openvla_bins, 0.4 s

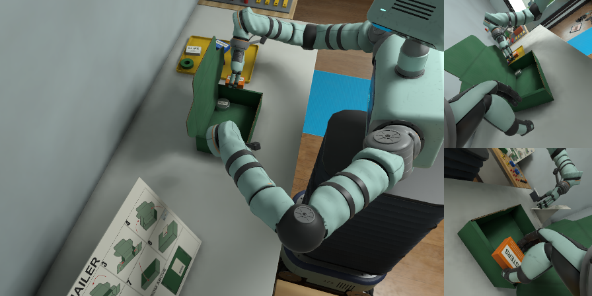R 43 -234 1297, -15 57 81, -17 79 -59, 38, tips 13 13 104, 17 63 105, 3 64 105. L 17 3 1085, 8 59 81, 16 79 -59, 40, tips 13 -13 104, 17 -66 105, 3 -66 105. Base. Camera 1812, 1 -60 -80

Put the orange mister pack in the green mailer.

98 178 105 129 139 144 74 128 128 128 128 128 128 128 128 128 128 128 128 128 128 128 126 128 128 128 128 128 128 128 128 128 128 128 128
